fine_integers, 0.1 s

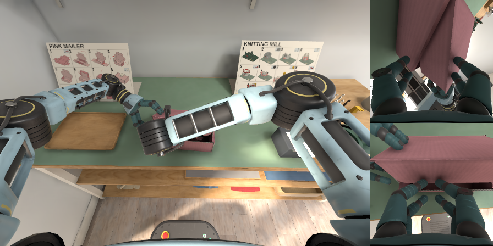R 434 54 924, 58 -6 -81, -10 -99 0, 14, tips 18 -15 131, 19 15 131, -19 15 131, -19 -15 131. L 512 133 918, -40 -77 -50, 37 -63 68, 81, tips 18 49 131, 19 -48 131, -19 -48 131, -19 50 131. Base. Head 0 51. Camera 130 1 1371, 63 0 -78, 0 -100 0
43358,5398,92419,29538,-1510,9480,1355,1849,-1483,13130,1857,1492,13132,-1857,1516,13099,-1857,-1477,13074,51204,13288,91763,21579,2019,-6823,8092,1849,4906,13070,1857,-4806,13090,-1857,-4837,13082,-1857,5046,13072,0,0,0,14,8890

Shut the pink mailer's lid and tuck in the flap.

42700,5428,90568,29578,-1505,9411,1384,1863,-1519,13126,1857,1475,13085,-1857,1606,13098,-1857,-1443,13055,50889,13733,90182,23124,735,-5033,7818,1849,4677,13127,1857,-4844,13080,-1857,-4946,13069,-1857,4406,13169,-7,2,-2,18,8890
